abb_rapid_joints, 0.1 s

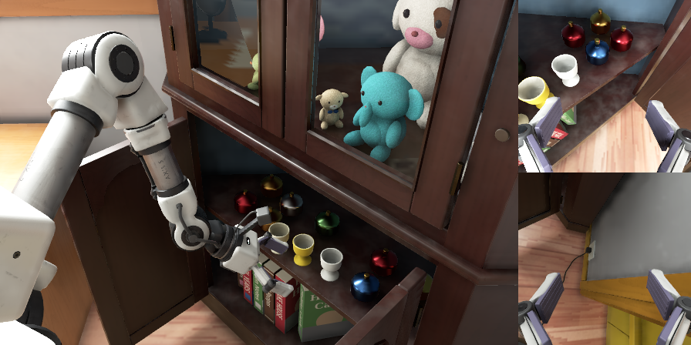R joints 146 49 135 -10 18 80, 489 -297 152, 58 39 -71, 80 -42 43, 96. L joints 129 35 127 136 -40 -22, 547 281 114, 70 -42 -58, -51 -86 0, 96. Torso joints 259. Camera 154 -244 867, 42 67 -62, 84 -55 -2
T_ROB_R: MoveAbsJ [146.2,49.2,135.3,-9.7,17.6,79.9], vmax, fine, tool0;
T_ROB_R: g_MoveTo 96.0;
T_ROB_L: MoveAbsJ [128.8,35.4,127.0,136.1,-40.2,-22.1], vmax, fine, tool0;
T_ROB_L: g_MoveTo 96.0;
Set_torso [259.2];

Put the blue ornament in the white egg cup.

T_ROB_R: MoveAbsJ [147.1,49.3,135.4,-7.8,17.1,78.3], vmax, fine, tool0;
T_ROB_L: MoveAbsJ [133.9,36.9,128.5,137.4,-36.1,-22.9], vmax, fine, tool0;
Set_torso [233.1];
